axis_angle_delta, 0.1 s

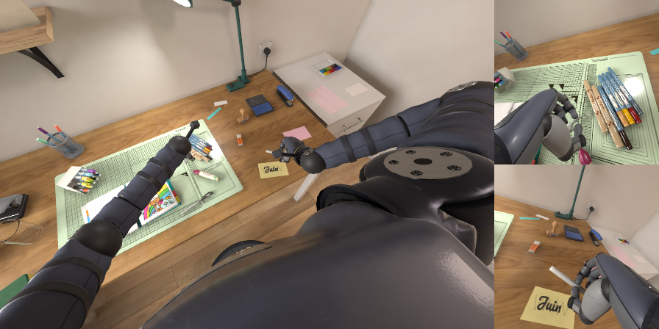R 391 -344 863, 24 14 -96, 84 -53 13, 0, tips 19 36 106, 19 54 106, 7 45 63, -10 43 56, -22 42 51. L 594 -12 809, -2 -24 -97, -83 -54 15, 4, tips 18 -32 107, 18 -58 109, 6 -45 63, -10 -42 57, -22 -41 51. Camera 108 -33 1486, 43 -24 -87, -49 -87 0

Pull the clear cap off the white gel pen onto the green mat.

right position: -1.0 0.4 -1.6; rotation: -0.86 -0.08 0.50 6.7; gripper: 0.0; thumb: 0.1 1.6 -0.9; index: 0.4 -1.5 -1.1; middle: 0.0 0.0 0.0; ring: 0.0 0.0 0.0; little: 0.0 0.0 0.0
left position: 2.2 2.2 -1.1; rotation: 0.97 -0.12 -0.23 8.9; gripper: 0.0; thumb: 0.2 -1.8 -1.1; index: 0.5 1.8 -1.2; middle: 0.0 0.0 0.0; ring: 0.0 0.0 0.0; little: 0.0 0.0 0.0
